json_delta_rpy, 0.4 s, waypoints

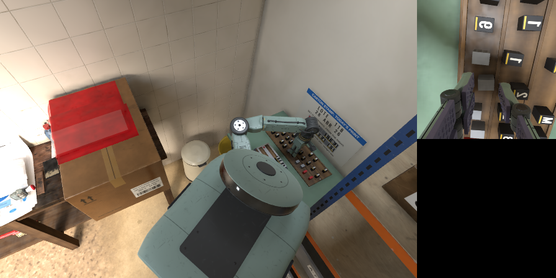R 693 -27 52, 1 0 -100, 94 -33 0, 30. Base. Camera -184 -56 1209, 45 35 -82, 62 -79 0

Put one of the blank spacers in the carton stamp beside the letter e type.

{"arm": {"position": {"x": -0.9, "y": -0.3, "z": -18.6}}}
